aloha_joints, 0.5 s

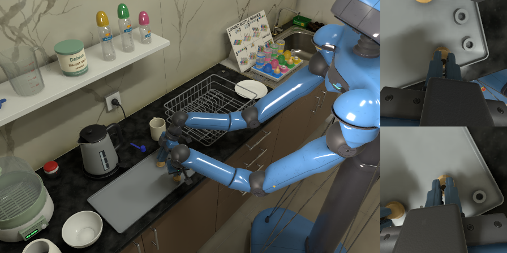R joints -14 40 60 10 -73 -21, 732 -11 53, 39 27 -88, 57 -82 0, 9. L joints -8 31 78 19 -96 -52, 643 65 55, 17 -35 -92, -90 -44 0, 9. Torso joints 670. Base. Camera 432 976 1152, 12 -74 -66, -99 -15 -1
[-0.137, 0.538, 1.369, 0.333, -1.671, -0.906, 0.10, -0.249, 0.705, 1.040, 0.178, -1.278, -0.369, 0.10, 0.670, 0.000, 0.000, 0.000]

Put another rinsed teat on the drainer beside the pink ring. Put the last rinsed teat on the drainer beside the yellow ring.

[-0.236, 0.607, 1.458, 0.220, -1.719, -0.512, 0.08, -0.186, 0.709, 1.239, 0.090, -1.457, -0.174, 0.08, 0.670, 0.000, 0.000, 0.000]
